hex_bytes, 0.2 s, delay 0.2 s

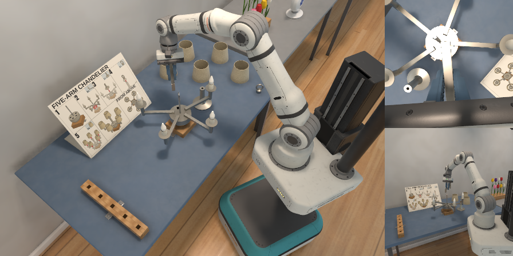R -106 891 967, 3 97 -25, -99 0 -12, 14. Base. Camera 1157, -2 79 61, 100 2 0

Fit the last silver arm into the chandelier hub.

7757F9A3781D801741FFF800800800
